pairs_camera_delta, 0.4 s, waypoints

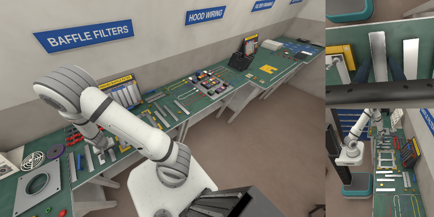R -351 290 731, 1 65 76, -84 42 -35, 40. Base. Camera 769, 0 -64 -77

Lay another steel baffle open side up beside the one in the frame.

position x=+1 y=+4 z=+5 rotation rx=+0.0 ry=-0.2 rz=-0.2 | base forward=+0 left=+0 turn_left=+0.0
